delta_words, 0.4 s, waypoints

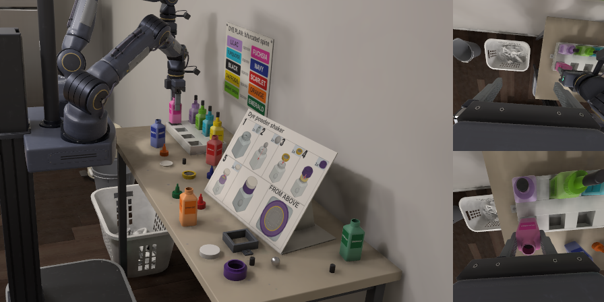R -177 629 2144, 0 100 0, 39 0 -92, 43. L -231 429 2309, 0 100 0, 39 0 -92, 110. Base. Camera 1582, 2 36 93, 100 -6 0

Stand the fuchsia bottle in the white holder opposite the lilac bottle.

R down 25 tipaway 0 close 4 L tipaway 0 B500500500
